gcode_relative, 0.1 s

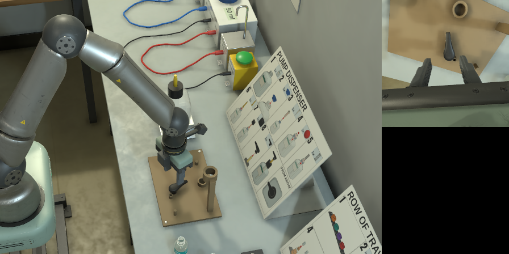R 482 16 83, 0 0 -100, 42 -91 0, 49. Base. Camera 261 -1044 1529, 16 64 -75, 98 -21 3

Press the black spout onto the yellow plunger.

G91 G1 X-0.3 Y-1.7 Z-0.8
